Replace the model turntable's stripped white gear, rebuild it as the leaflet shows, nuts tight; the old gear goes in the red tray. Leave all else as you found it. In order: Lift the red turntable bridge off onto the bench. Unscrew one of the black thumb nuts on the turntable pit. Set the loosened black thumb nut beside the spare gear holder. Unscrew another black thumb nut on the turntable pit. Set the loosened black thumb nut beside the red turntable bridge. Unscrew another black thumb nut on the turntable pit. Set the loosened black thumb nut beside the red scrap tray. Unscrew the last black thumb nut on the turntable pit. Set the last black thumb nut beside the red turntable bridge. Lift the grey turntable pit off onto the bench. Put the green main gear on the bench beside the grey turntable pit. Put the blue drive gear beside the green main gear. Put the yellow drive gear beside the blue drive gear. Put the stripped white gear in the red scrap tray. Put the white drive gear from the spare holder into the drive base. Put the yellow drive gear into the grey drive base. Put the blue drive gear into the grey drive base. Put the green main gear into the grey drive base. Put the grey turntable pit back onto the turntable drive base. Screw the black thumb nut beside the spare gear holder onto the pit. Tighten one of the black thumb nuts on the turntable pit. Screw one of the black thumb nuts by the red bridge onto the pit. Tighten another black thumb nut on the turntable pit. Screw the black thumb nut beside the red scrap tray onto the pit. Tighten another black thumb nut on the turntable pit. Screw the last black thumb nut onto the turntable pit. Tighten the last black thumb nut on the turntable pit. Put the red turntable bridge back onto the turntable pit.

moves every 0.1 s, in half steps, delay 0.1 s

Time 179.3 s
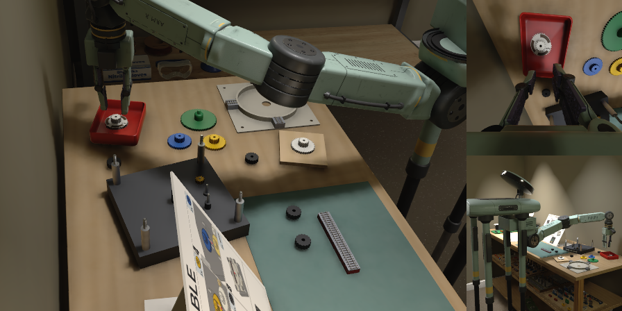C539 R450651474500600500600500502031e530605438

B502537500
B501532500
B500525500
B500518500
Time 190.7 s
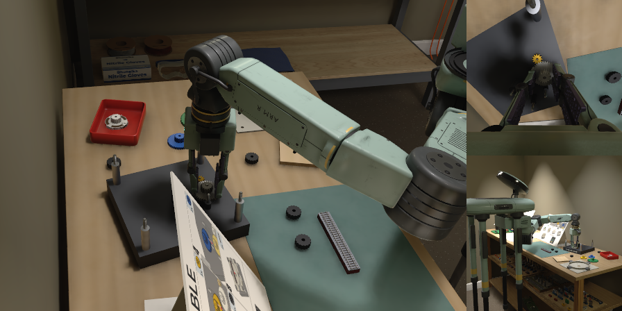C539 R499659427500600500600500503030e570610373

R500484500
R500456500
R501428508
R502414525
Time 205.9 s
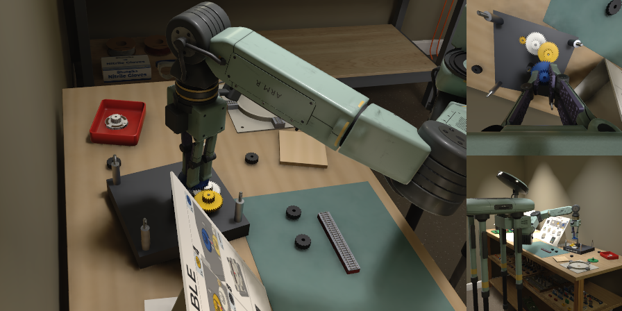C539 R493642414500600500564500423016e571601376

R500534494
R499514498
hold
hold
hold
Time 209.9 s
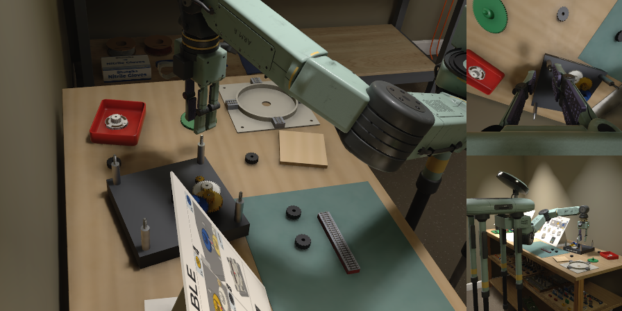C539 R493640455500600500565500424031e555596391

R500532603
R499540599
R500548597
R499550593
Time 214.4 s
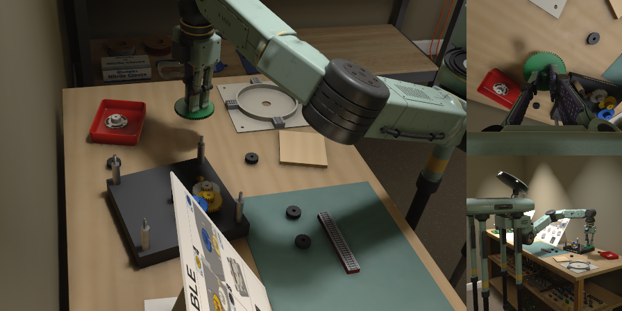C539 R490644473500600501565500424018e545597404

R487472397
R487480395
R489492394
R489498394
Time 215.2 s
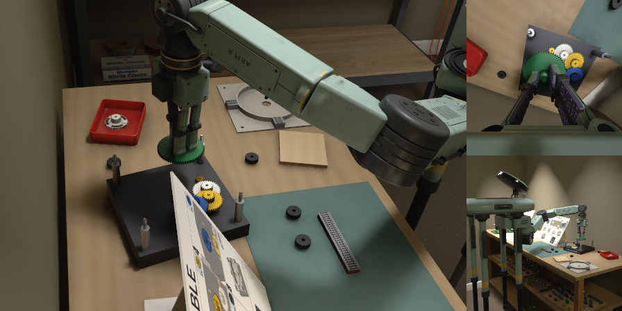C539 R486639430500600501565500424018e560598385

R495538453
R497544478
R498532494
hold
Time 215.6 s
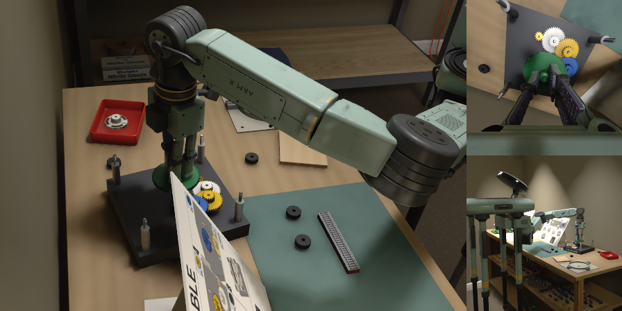C539 R485647422500600500565500424018e563603381

hold
hold
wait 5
R500504500
R502510499
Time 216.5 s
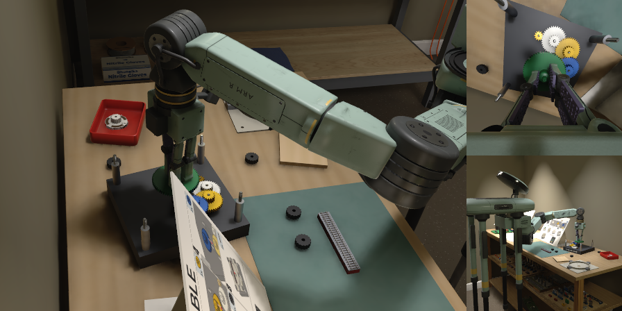C539 R485647422500600500565500424018e563603380

R502514499
R500516500
R500516500500502500500
R500514500
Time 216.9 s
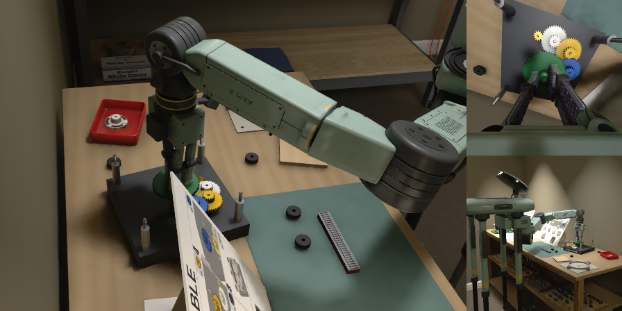C539 R485650422500600500565500424018e563605380

R500508500
hold
hold
R500500500500500500513
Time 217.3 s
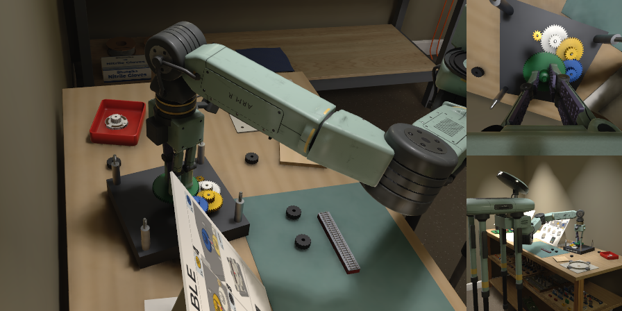C539 R485652422500600500564500423018e563605379

hold
hold
hold
R501496502
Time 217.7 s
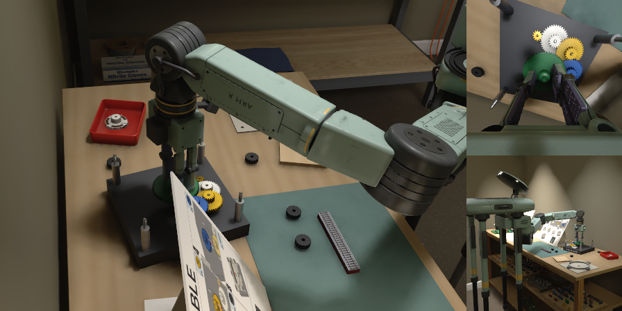C539 R485652422500600500564500423031e563605379

R504470505500496500500
R507442515500490500493
R523438543500472500500
R537458574500454500500e504454518
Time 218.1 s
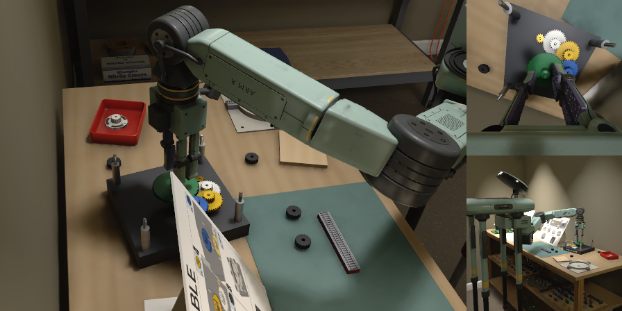C539 R486644424500600500568500427029e564602380

R546480594500444500500
R549490600500438500500
R550498601500436500500e488480521
R549502600502436499500e478492524
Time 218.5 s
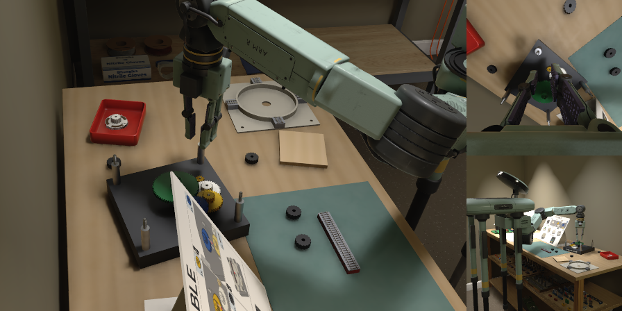C539 R495640442500600499591500459024e564594384

R551508603502436499500e468504525
R550512601502436499500e465506528
R549520600502436499500e460510532
R548526596502436499500e459510536
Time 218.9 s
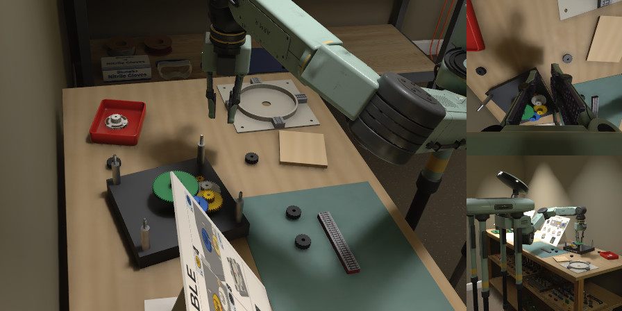C539 R506642463499600500600501504024e558593390

R548532594502436499500e455516542
R548538596500434500500e452518547
R546542596502436499500e448522555
R548542594502436499500e450520559
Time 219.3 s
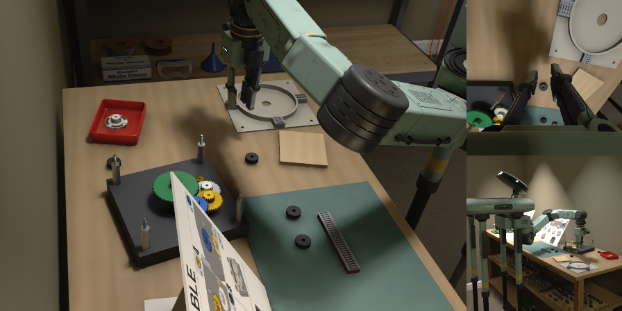C539 R515649483499600499588501547024e549595398

R543540585502438499500e458512558
R537540574502440499500e461524553
R523534545500452500500e473526532
R508526518500466500500
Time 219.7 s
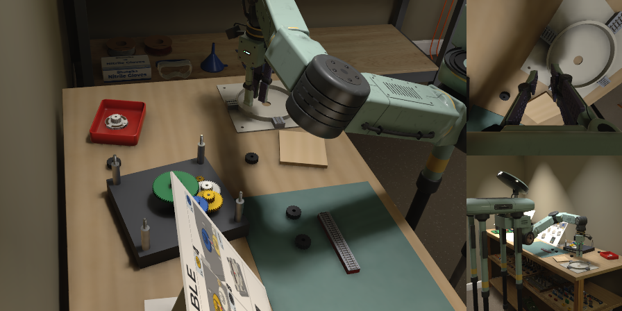C539 R523657500500600500561500580024e540599410

R501516502502482499500
R500510500502492499500
R499506498
hold
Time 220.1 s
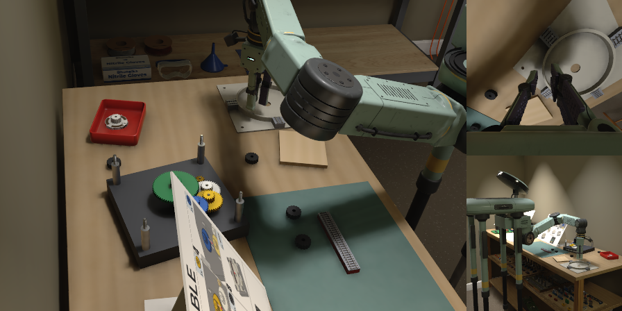C539 R524660501500600500551500586024e538601412

hold
hold
R500520500
R497538499
R500542500
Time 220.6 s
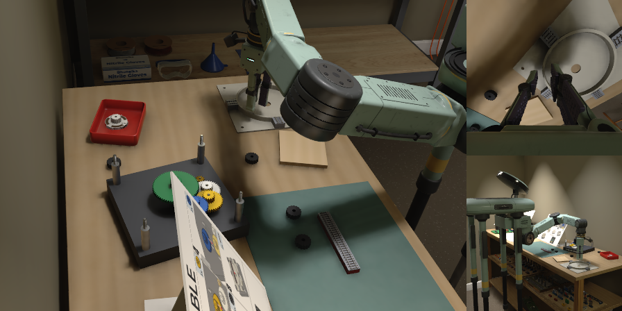C539 R524662501500600500551500586024e538602411

R500528500
R500514500
hold
hold
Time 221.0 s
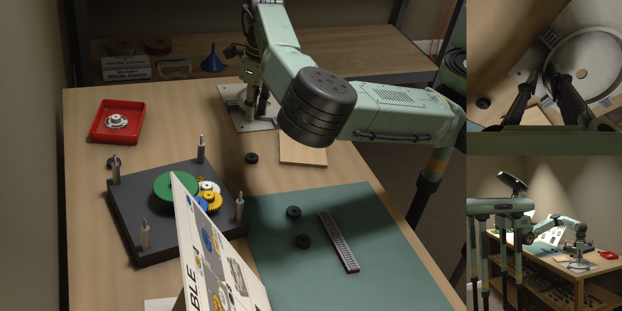C539 R524668501500600500551500586024e537605411

R500500500500500500476
hold
hold
hold
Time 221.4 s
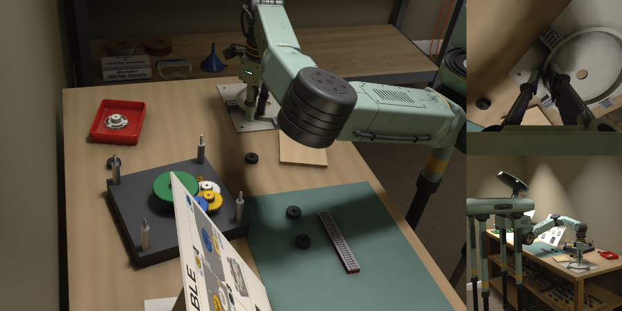C539 R524668501500600500551500586016e537605411

hold
hold
hold
hold
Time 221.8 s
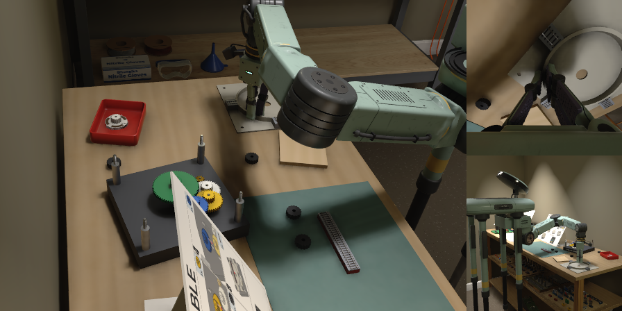C539 R524668501500600500551500586007e537605411

hold
R500496500
R500490500
R500484500
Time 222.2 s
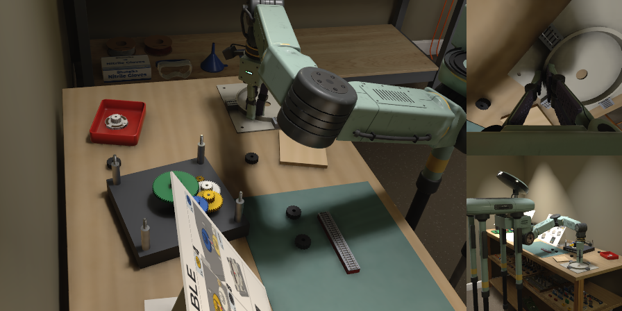C539 R524668501500600500551500586007e537605411

R500478500
R500474500
R500472500
R500482500
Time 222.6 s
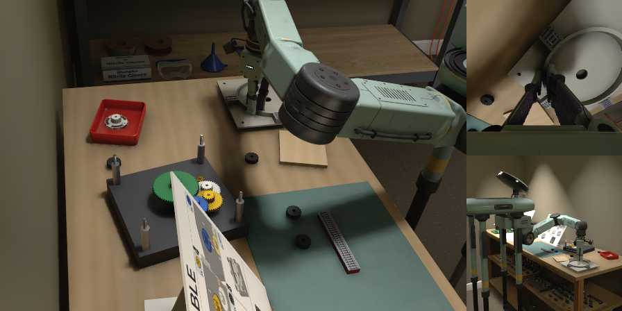C539 R524664501500600500551500586007e538603411

hold
hold
R501466502
R500432500
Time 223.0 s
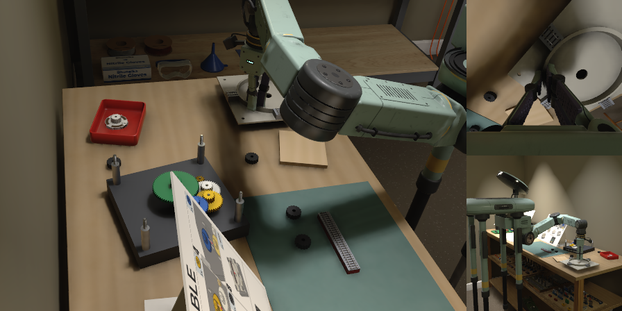C539 R523662500500600500551500586007e538602412

R499404496
R493402485
R480424458500498500500
R466452427500496500500
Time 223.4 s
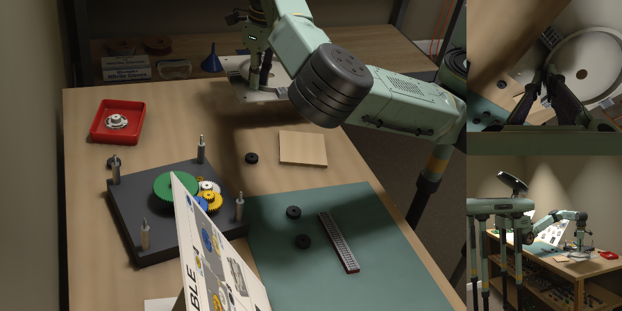C539 R523645499500600500551500586007e541595411

R457478407502494499500e531516435
R453492402502494499500e531524435
R452500400500494500500e533524439
R453500402499494498500
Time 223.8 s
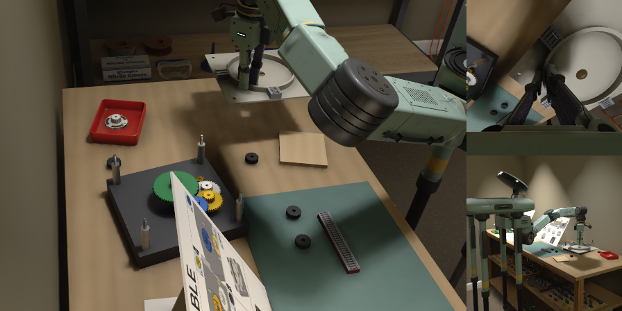C539 R515639482500600501548499588007e548596399

R452500400500494500500
R452500398500494500500
R452500398500494500500
R452500400500494500500
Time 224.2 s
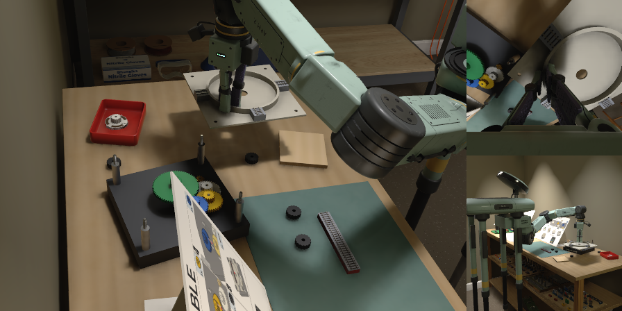C539 R506639462500600501545499590007e555600389

R452500400
R452498400500496500500e530494477
R452498400500494500500e530482484
R453498402501494502500e523488486
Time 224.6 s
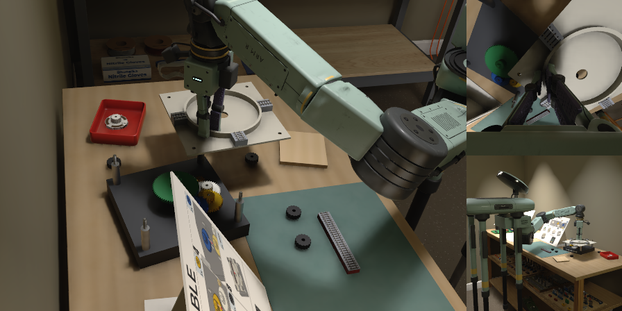C539 R496639441501600501542499591007e561602383

R452498400501494502500e511500490
R453500402500494500500e504506494
R453500402498494501500e499508498
R456500409499494503500
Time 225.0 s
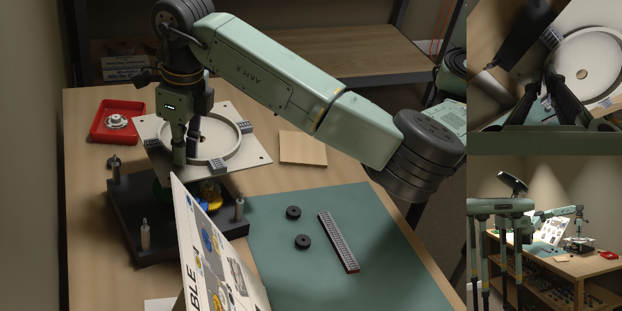C539 R486639420501600501538498593007e564601381

R467510431
R480520458500496500500
R489516480
R496506495500498500500
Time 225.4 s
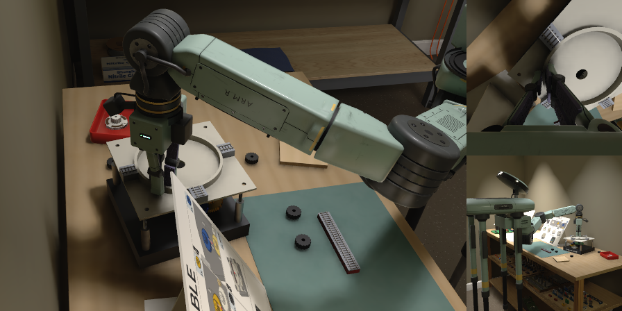C539 R480641405500600501535499594007e563603380

hold
hold
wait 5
R500502500
R500504500
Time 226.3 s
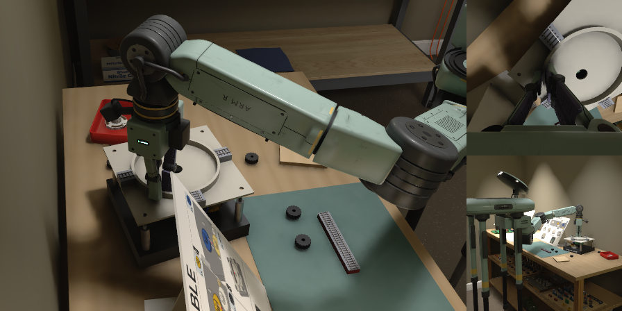C539 R479642405500600501534499594007e563604380

R500508500
R500510500
R500512500
R500512500
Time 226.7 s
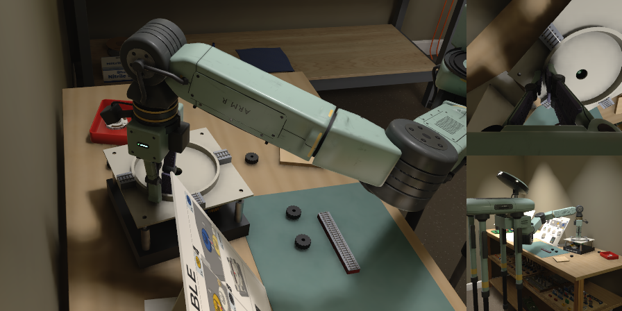C539 R479644405500600501534499594007e563604380

R500514500
R500516500
R500514500
R500512500
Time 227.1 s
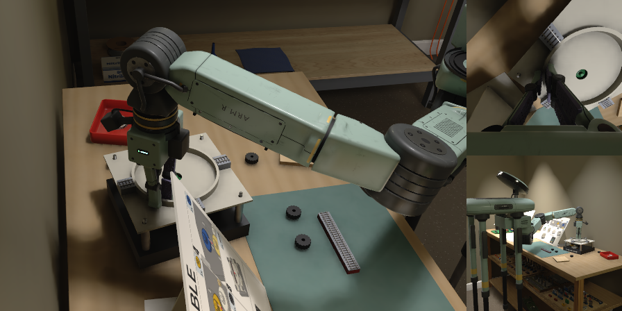C539 R479647405500600500534499594007e563606379

hold
hold
hold
hold
R500500500500500500517
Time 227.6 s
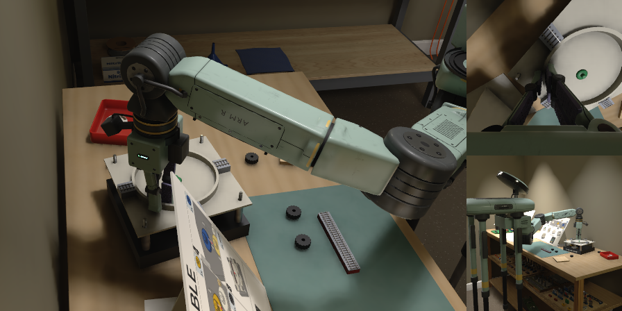C539 R479649405500600501534499594007e563607379

hold
hold
hold
hold
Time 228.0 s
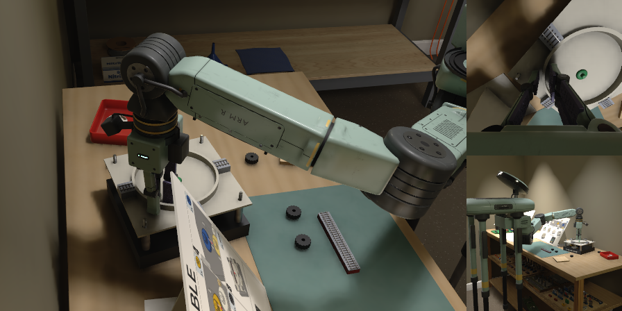C539 R479649405500600500534500594022e563607379

hold
R504484507500502500514
R512456517500506500500
R530448539500514500500
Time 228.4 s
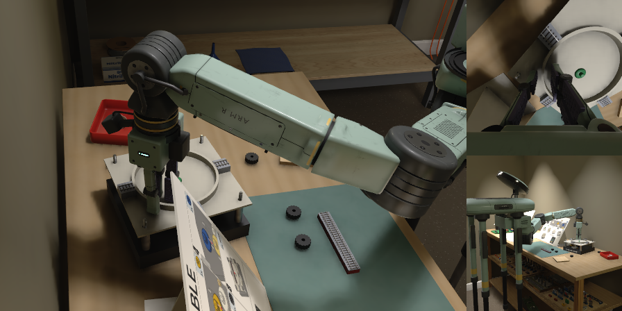C539 R479647405500600501535499594027e563606379

R552466567500524500500
R567486588500532500500
R570496593502536499500
R573498594502536499500
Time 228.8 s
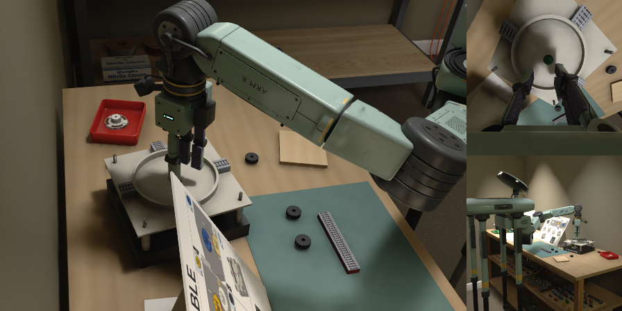C539 R490640419500600500551500586038e567602378

R573500596502536499500
R572504592501536497500
R571510595501536497500
R568524591501536497500
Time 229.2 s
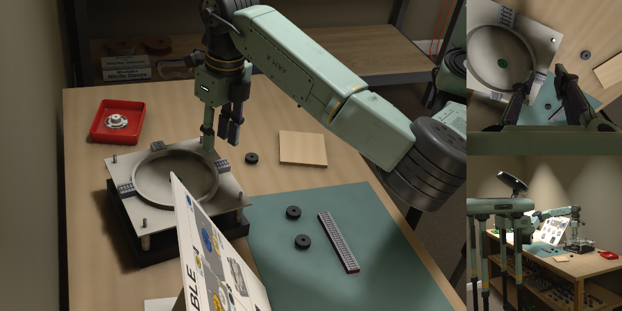C539 R505641439500600500571500570038e568602378

R564542586500538500500
R562562579500540500500
R553574567499536498500
R541574554501532497500
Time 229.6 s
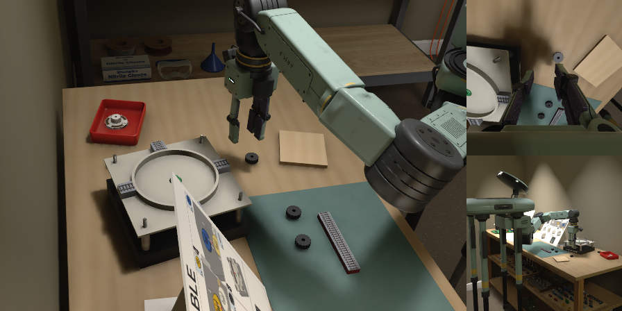C539 R517650456499600499587501549038e564604379

R523558532502526499500e478540505
R511540513502520499500
R503524503
R501512502
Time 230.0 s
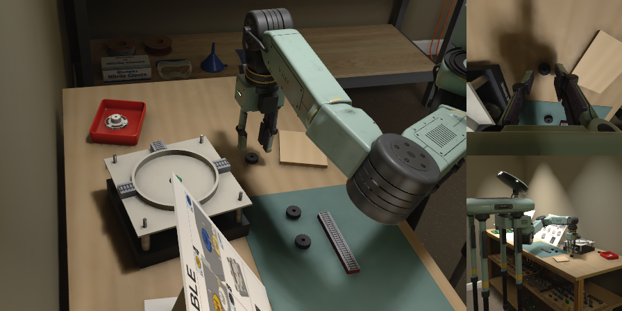C539 R522661462500600500594500534038e560611381

hold
hold
R499500498
hold
hold
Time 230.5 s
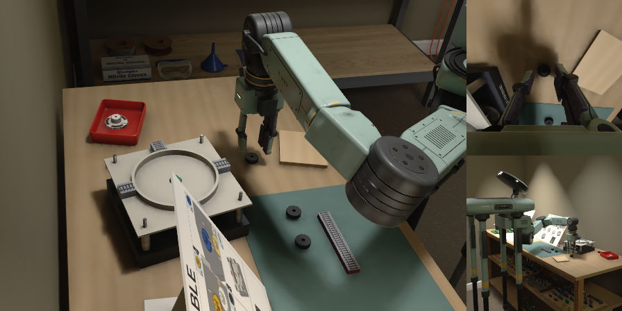C539 R522662462500600500594500534038e560612380

R500516500
R499532498
R499536498
R500526500
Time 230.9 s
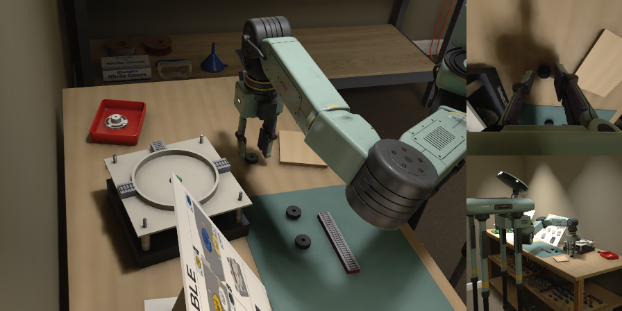C539 R522665462500600500594500534038e560614380

R500514500
hold
R500500500
R500500500500500500462
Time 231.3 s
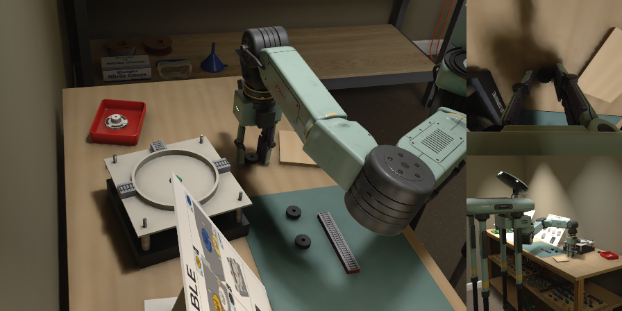C539 R522669461500600500594500534038e560615380

hold
R500500500
hold
hold
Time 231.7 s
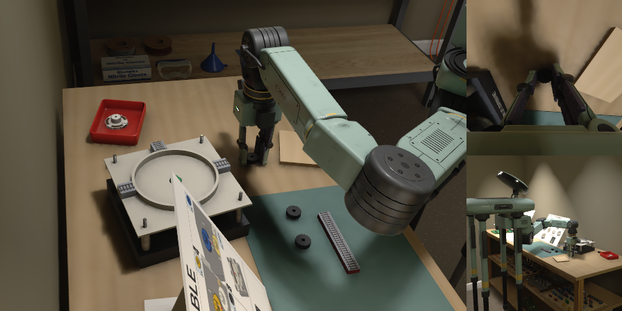C539 R522669461500600500594500534025e559615380

hold
hold
hold
R500498500
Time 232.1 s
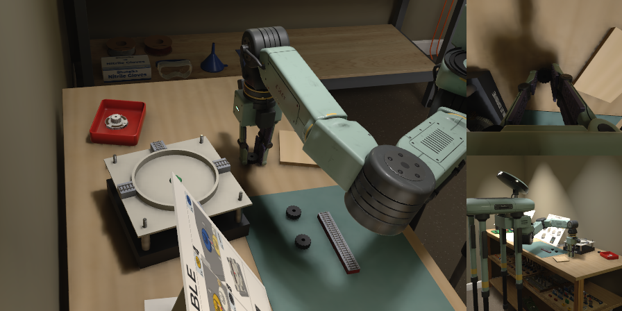C539 R522669461500600500594500534024e559615380

R500488500
R500478500
R500474500
R500476500
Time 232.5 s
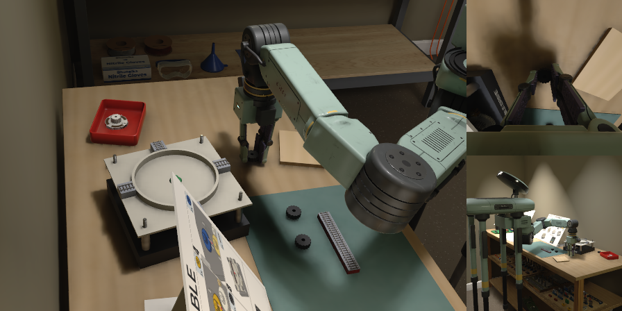C539 R522666461500600500594500534024e560614380

R500486500
R500494500
hold
hold
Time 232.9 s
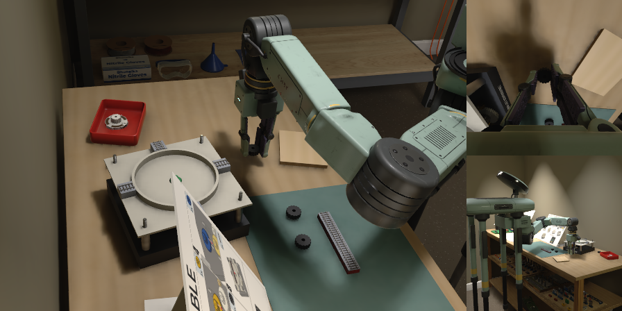C539 R522663461500600500594500534024e560613380

R493484498500478500500
R485468494500452500500
R482458491500432500500
R480460492500424500500
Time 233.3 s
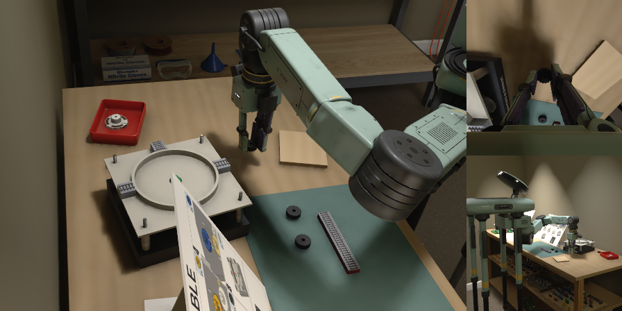C539 R520659461500600500585500553024e560610381

R478460490500418500500
R478462490500418500500
R478462490500418500500
R478462490500420500500
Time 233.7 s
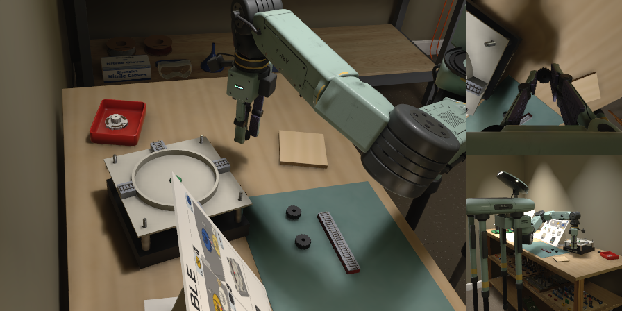C539 R516651459500600500542500591024e563600382

R475462489500416500500e501480510
R475462489498418501500e496492508
R475466489500418500500e497484511
R473464490498416501500e495488510
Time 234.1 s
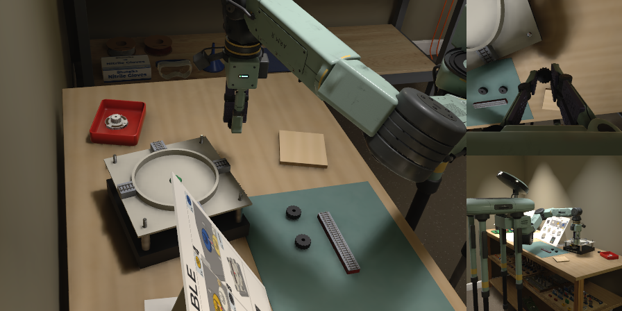C539 R511643456500600500485500599024e564595384

R473468488500418500500e495490510
R471470488500418500500e497484511
R470470487500418500500e493492511
R468470487498418501500e492490513
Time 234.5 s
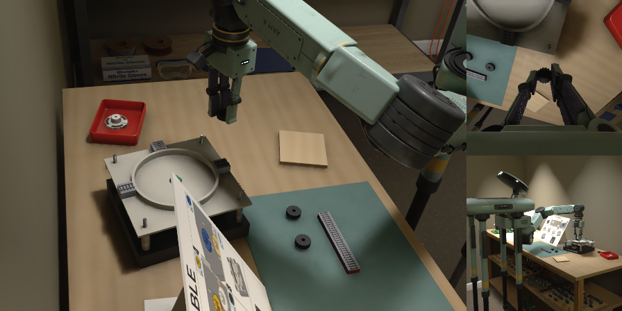C539 R505636454500600500433500574024e563592386

R466472486500416500500e492488515
R468474485500416500500e490494514
R470480487500418500500e493494511
R473490488498420501500
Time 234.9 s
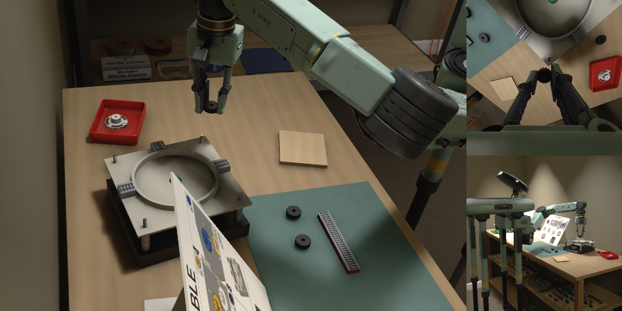C539 R498631451500600501403500524024e561590389

R483504493498432501500
R493516498501448502500
R497514499501470502500
hold
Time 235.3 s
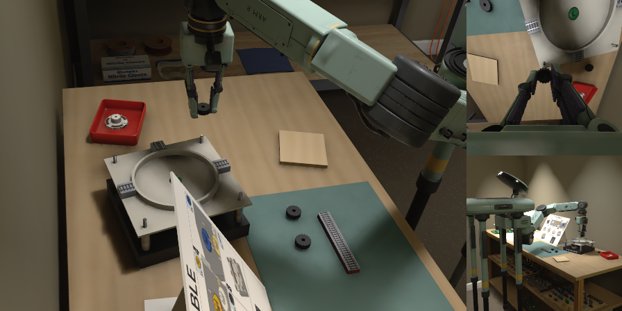C539 R495632450500600500402500480024e561587391

hold
R500500500
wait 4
R500522500
R503544501
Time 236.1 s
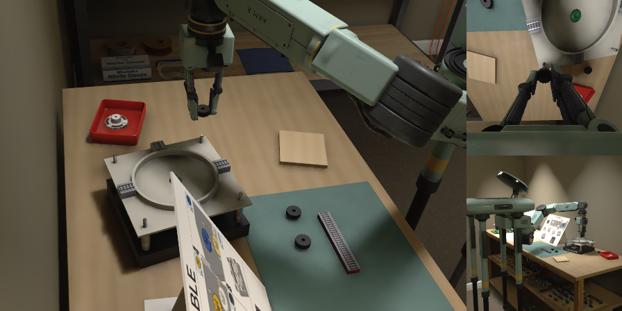C539 R495632450500600500402500478024e562587391

R502552499
R500544500
R500530500
R500522500
